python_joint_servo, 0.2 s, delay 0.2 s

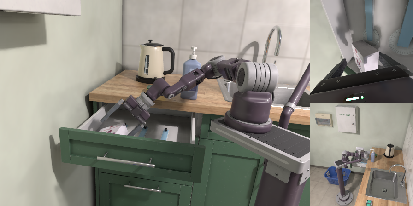R joints 38 92 62 118 -134 25 -42, 545 205 70, 26 67 -70, -43 -57 -70, 110. Camera -226 589 486, 76 -57 -33, -58 -81 6
arm.servo_j([0.658, 1.614, 1.075, 2.061, -2.347, 0.428, -0.735])
arm.gripper.move(0.110)

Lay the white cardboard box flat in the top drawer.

arm.servo_j([0.707, 1.581, 1.016, 2.171, -2.424, 0.464, -0.799])
